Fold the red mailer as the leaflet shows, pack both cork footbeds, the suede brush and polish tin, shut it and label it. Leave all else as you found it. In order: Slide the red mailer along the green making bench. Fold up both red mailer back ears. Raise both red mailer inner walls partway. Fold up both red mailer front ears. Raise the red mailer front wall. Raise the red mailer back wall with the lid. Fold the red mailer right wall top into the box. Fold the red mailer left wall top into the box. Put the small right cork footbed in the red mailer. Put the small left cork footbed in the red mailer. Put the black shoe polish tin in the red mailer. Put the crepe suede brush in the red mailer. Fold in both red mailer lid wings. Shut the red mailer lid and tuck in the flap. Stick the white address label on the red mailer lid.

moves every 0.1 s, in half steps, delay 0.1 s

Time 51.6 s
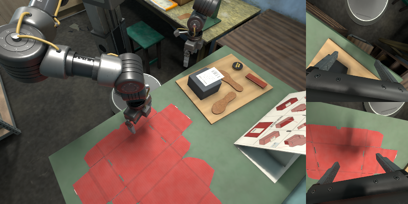C557 R482659325500600500551500586110e428564321 L544664417500600500551500586110e567582470

hold
B500500497
B500500488
B500500475
R496500499 B500500462
B500500451
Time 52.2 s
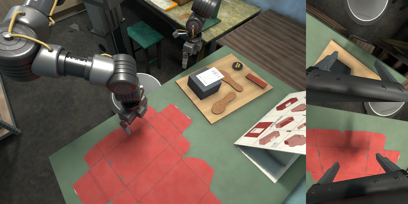C557 R473658324500600500556500583110e418564323 L540664412500600500556500583110e566582463

L495500497 B500500441
R498500500 B500500432
B500500425
B500500421
B500500418
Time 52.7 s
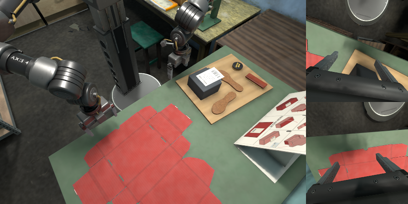C557 R434659322500600500574500567110e381564335 L521664391500600500575500567110e558582435

R498500502 L498498500 B500500417
B500500419
R498498502 B500500422
R500498500 B500500427
B500500435
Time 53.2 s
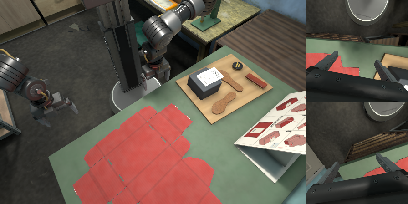C557 R390659333500600500590500543110e342564359 L493664375500600500590500543110e541582406

L502500502 B500500443
B500500454
B500500466
R504498499 L504500501 B500500479
R506498499 B501500490
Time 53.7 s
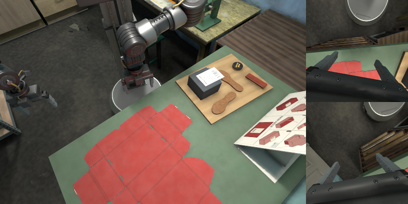C557 R368659343500600500596500529110e325564377 L476664369500600500596500529110e529582393

B509500500
R504500499 B524500506
B540500510
B550501512
B553501513
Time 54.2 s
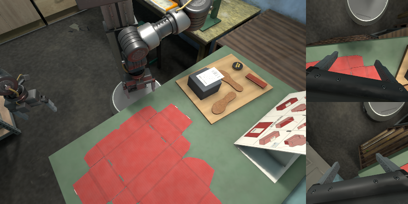C557 R375658329500600500595500531110e332564361 L483664357500600500595500531110e535582381

B547500510
B536500506
B518500504
hold
hold
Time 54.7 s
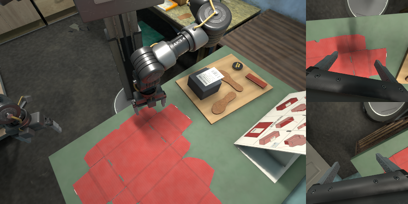C557 R384659312500600501594500533110e339564344 L490664342500600501594500533110e542582369

hold
hold
hold
hold
hold
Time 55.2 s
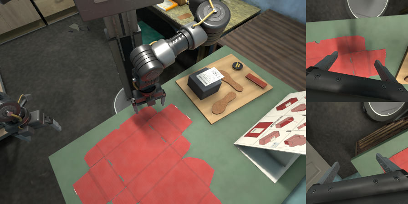C557 R384659312500600500594500533110e339564344 L490664343500600500594500533110e542582369

hold
R532502497500462500460 L508500501500530500460e505480495
R563506489500422500460 L518502497500562500460e513476496
R584508483500398500460 L523502494500580500460
R584508483500396500460 L526504496500582500460
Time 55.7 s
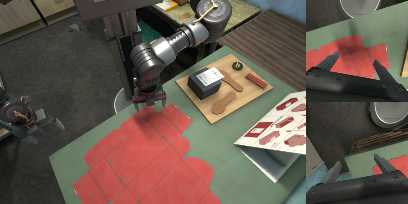C557 R393660311500600500573500568084e346565339 L492664343500600500600500501089e544579369

R583506486500396500460 L524502496500580500460
R581506488500396500470e570496459 L522500498500582500465
R581506488500396500500 L520500497500582500500
R581506486498396500500 L522502496500582500500
R581508486500396500500 L524504496500580500500e512478498
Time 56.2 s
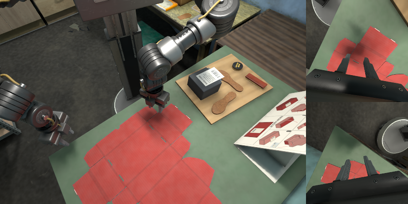C557 R411661308500600501503499600040e360565330 L497665342500600500582500442039e547576368

R583506486500396500500 L524502496500582500500e512476498
R583506486500396498500 L522500496500582500500e512474498
R581506486500396498500 L522502498500582500500e510478498
R581508486500396500500 L522502498500582500500
R583506486498396500500 L522502496500582500500
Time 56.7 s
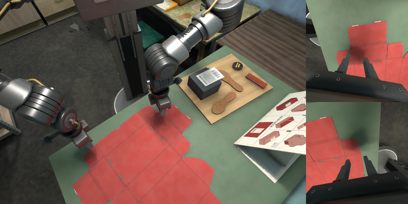C557 R433663303500600501419500559040e383564322 L503665341500600500520500402039e550569368

R583508488500396500500 L522502496500582502500
R583508486500394498500e590484493 L524502496500582500500
R581508486500394500500 L522502496500582500500
R579506486498398500500 L520502497500580500500
R577506489500402500500 L520500497500578500500e504472499
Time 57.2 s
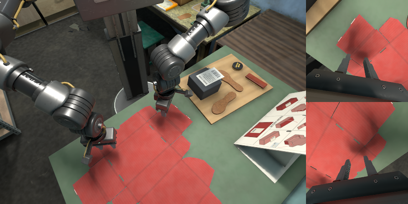C557 R452665300499600500403499476040e406562320 L509666340500600500453500412039e552565368

R571504488500410498500 L520502499500572500500
R549502492500436498500 L514500498500550500500
R526502496500466500500 L506502501500526500500
R508502499500488500500
L498498500500502500500
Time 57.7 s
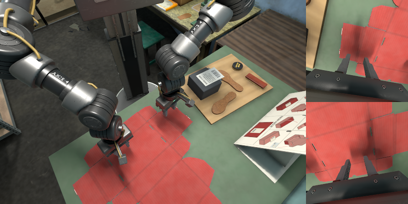C557 R463666298499600501424500435040e418561322 L512666339500600500425500434039e552561368

hold
hold
hold
R503528504 L503528504
R505556503 L503556508498498500500
R507576505 L506578509
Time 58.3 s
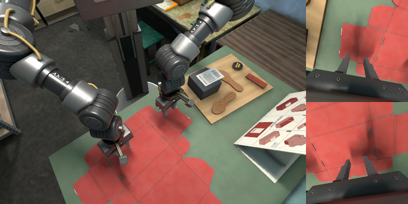C557 R463669298500600501425500434040e420565323 L512669340500600500424500435039e552565368

R509570503498498500500 L505572507
R505556505 L503556506500498500500
R502534502 L501534504
R500520500 L500520502e501526506
R500518500 L500518500e503526508
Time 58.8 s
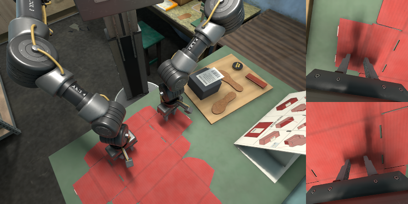C557 R465683299500600500425500434040e425574325 L512683341500600500425500433039e550575369

R500512500
L502512500
hold
hold
L500510502
R499508506500502500500 L503510504
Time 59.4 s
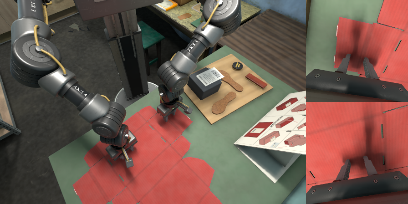C557 R465684299500600500425500434040e425575325 L512683341500600500425500433039e551576370

R495508531500508500500 L507508519500508502500
R490508561500516500500 L512508536500516502500
R486508582500520502500 L516510548500520500500
R484508586500520502500 L515510550500520500500
R484508586500520500500e471504495 L514510546500520500500
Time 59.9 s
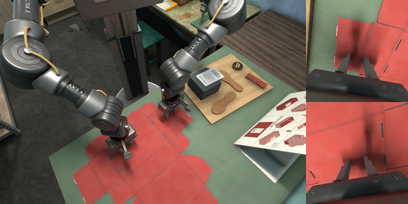C557 R463683310500600499419500442040e417574324 L514683347500600499419500441039e556575371

R484508586502520500500 L514510546500522502500
R484508586502520502500 L514510546500522502500
R488508581502520502500 L511510543500520502500
R491508554 L509510529500512500500
R494508523500506500500 L504508513
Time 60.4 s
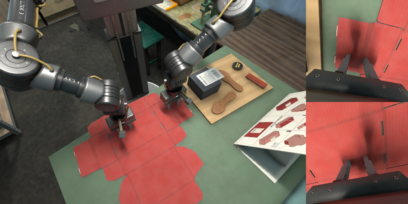C557 R460683329500600499410500456040e413576323 L517683357500600500410500456039e562574373

hold
hold
hold
R492484477502500500522 L504486487500500502523
R483466450 L507468470501500504500
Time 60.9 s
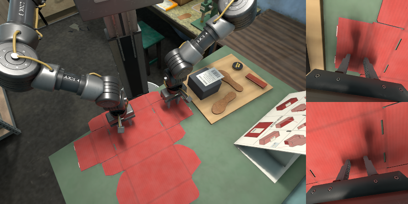C557 R460683331500600499410500457040e412576323 L517683358500600499410500456039e562574373

R476464417502500498500 L509466444499498504500
R470482408503498495500 L508482432499498504500
R468494398 L509494421497498505500
R468500394501498496500 L512498419e476494488
R469500394501500496500 L514500418498498502500e467498485
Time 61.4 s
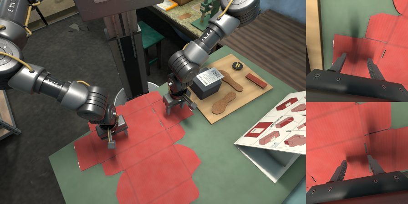C557 R453678310503600502410503456062e405570321 L519678343496600498411496455062e560570372

R468502398501500496500 L513502421498498502500e466500490
R471508402501498496500 L512510427497498505500
R473518415 L508520438
R487526445 L503526457
R501530480 L497528480
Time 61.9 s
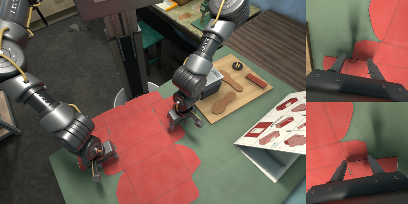C557 R446681287506600503411507455062e409574323 L522681326494600497411493454062e551574369

R511522502 L493520493498500500500
R512512510 L487512496
R516506509 L483508493
R515506507 L478508492
R513504506502500498500 L480506491
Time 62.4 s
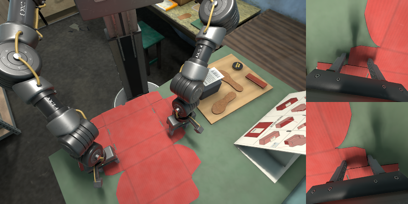C557 R448684287505600502411505455063e413577323 L521683324495600497411494455064e546576369

R509502505 L485504494
R507496503 L489498496
R507492503 L489492496
R507482503 L489484496
R509474505 L489474496
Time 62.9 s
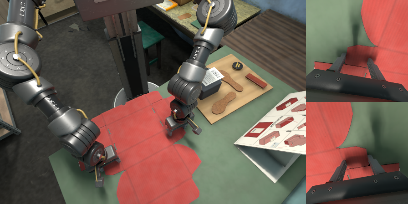C557 R448683287505600502411505455064e412575323 L519683323495600497411494455064e547575368

R514466508 L485466496
R518462511 L483460493
R525456514503500493500 L476456488497500507500
R531454517506500489500 L467454483496500511500
R542456521509500484500 L458454479493500515500
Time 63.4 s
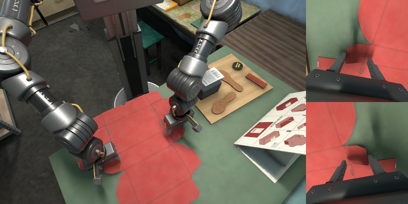C557 R450674288506600503411507455064e408568321 L517674322494600496411493454064e549569368

R551460526511500482486 L449458474489500520485
R556472529513500480500 L444472471490500522500
R558486531512498478474 L440484472488500524473
R556506529512498476500 L442504471488500524500
R551520526514500475500 L444522471488500524500
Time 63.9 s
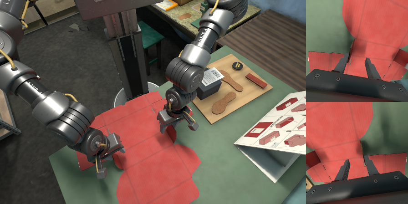C557 R462665294520597510413522456037e406566321 L506665317480597489414477455036e551567368

R549532524514502475500 L448534470488500524500
R549542524514500475500 L453544474488500524500
R540552520512500478500 L464554480490500522500
R535548514509500482500 L468548481489500520500
R520546513506500489500 L478546490492500512500
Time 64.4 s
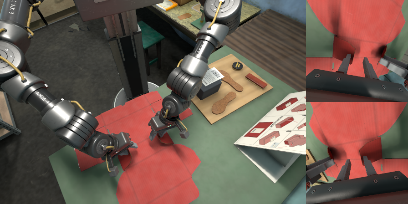C557 R473673300538590520419543459038e407578323 L494673310461590481420457459037e549579370

R512538510 L487538496
R505524505500500498500 L494524499
R502506500498500502500 L498508500502500500500
R493478495492500514500 L507480505508500488500
R478448488486500527500e499430482 L520450513516500475500e483428474
